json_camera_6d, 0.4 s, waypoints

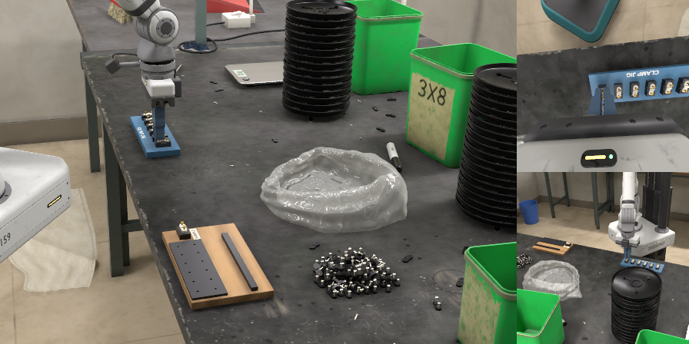R -202 -80 1553, -3 91 41, -29 -40 87, 4. Camera 1385, 3 -91 -42
{"arm": {"position": [-0.202, -0.080, 1.553], "rotation": [-0.956, 0.092, -0.279, -0.292, -0.403, 0.867], "gripper": 0.004}}

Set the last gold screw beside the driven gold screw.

{"arm": {"position": [-0.202, -0.078, 1.554], "rotation": [-0.808, -0.268, 0.524, 0.588, -0.317, 0.744], "gripper": 0.000}}
